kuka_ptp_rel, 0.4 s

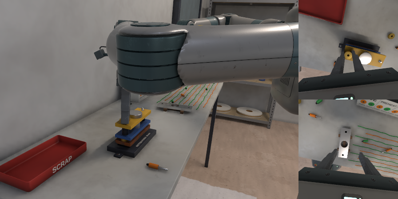R joints 111 67 -112 126 -85 83 -120, 470 -362 944, 0 0 -100, -6 -100 0, 84. L joints 84 31 -83 103 86 -94 85, 594 124 917, 0 0 -100, 24 -97 0, 27. Torso joints 671. Base. Camera 381 786 1194, 20 -94 -29, -97 -22 6

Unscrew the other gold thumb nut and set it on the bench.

R: PTP_REL {A1 0.19, A2 -0.02, A3 0.11, A4 -0.07, A5 0.25, A6 0.20, A7 -0.07}
L: PTP_REL {A1 0.09, A2 -0.16, A3 0.53, A4 -0.25, A5 0.37, A6 -0.60, A7 47.29}
L: GRIP(0.8)
SET_torso({t1 -2.1})
